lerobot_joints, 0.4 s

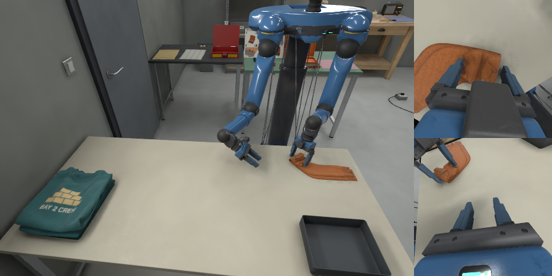R joints 29 20 78 59 -104 90, 553 -269 56, 26 81 -53, 95 -30 0, 45. L joints -30 12 101 2 -98 -24, 483 -32 23, 20 -16 -97, -82 -57 -7, 88. Torso joints 597. Base. Camera 1444 -433 907, -78 -9 -62, -9 100 -3
{"right_j1.pos": 29.3, "right_j2.pos": 19.5, "right_j3.pos": 77.8, "right_j4.pos": 58.7, "right_j5.pos": -103.6, "right_j6.pos": 90.0, "right_grip.pos": 48, "left_j1.pos": -30.4, "left_j2.pos": 11.6, "left_j3.pos": 100.7, "left_j4.pos": 2.4, "left_j5.pos": -97.8, "left_j6.pos": -24.3, "left_grip.pos": 94, "t1.pos": 596.6, "forward.pos": 0.0, "left.pos": 0.0, "turn_left.pos": 0.0}

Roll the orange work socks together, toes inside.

{"right_j1.pos": 29.3, "right_j2.pos": 19.5, "right_j3.pos": 77.8, "right_j4.pos": 58.7, "right_j5.pos": -103.7, "right_j6.pos": 90.0, "right_grip.pos": 48, "left_j1.pos": -31.5, "left_j2.pos": 11.1, "left_j3.pos": 101.3, "left_j4.pos": 2.1, "left_j5.pos": -97.9, "left_j6.pos": -23.3, "left_grip.pos": 44, "t1.pos": 596.6, "forward.pos": 0.0, "left.pos": 0.0, "turn_left.pos": 0.0}
